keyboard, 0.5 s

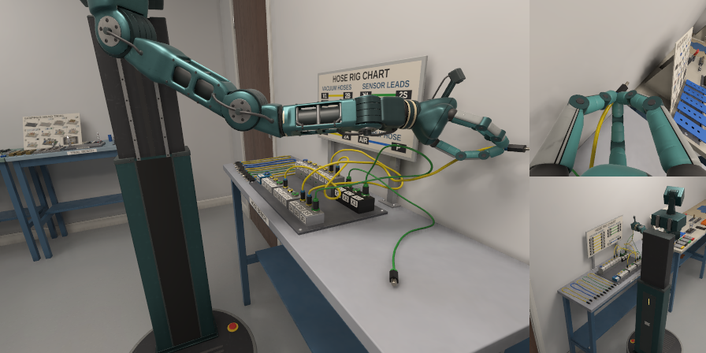R 430 118 501, 76 36 -54, -65 31 -70, 1, tips 0 -10 152, 5 3 150, -9 5 152. Base. Camera 1230, -2 30 95, 100 6 0

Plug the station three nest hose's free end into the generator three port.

> a18 r10 w36 i12 j4 x1
